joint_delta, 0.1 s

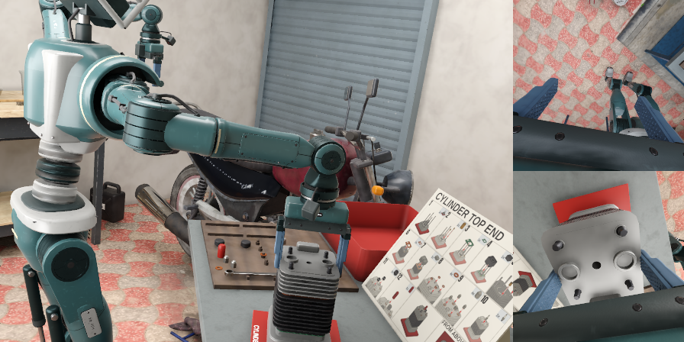R joints 83 107 -89 87 -88 84 -74, 252 -654 175, 0 0 -100, -81 59 0, 102. L joints -9 120 26 112 123 -92 32, 356 347 372, 0 0 -100, 0 -100 0, 110. Torso joints 488. Base. Camera -396 -1345 592, 57 78 -26, 82 -56 12

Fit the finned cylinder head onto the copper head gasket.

R501503506503502506500487 L502497498500498499499500 B500500500
